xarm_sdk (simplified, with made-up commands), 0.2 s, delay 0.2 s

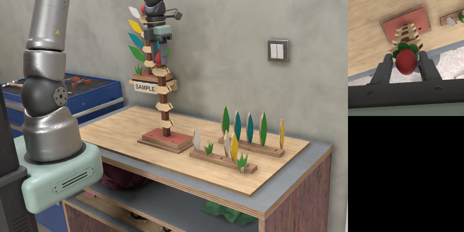R 516 26 325, 0 0 -100, -26 -97 0, 45. Base. Camera -467 -902 593, 70 63 -33, 65 -76 -8
arm.set_servo_cartesian([516.1, 26.3, 325.4, 179.7, -0.1, -14.8])
arm.set_gripper_position(345)
base.move(0.0, 0.0, 0.0)

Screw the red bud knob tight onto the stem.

arm.set_servo_cartesian([516.1, 26.1, 325.5, 179.7, -0.1, -14.8])
arm.set_gripper_position(284)
base.move(0.0, 0.2, 0.0)
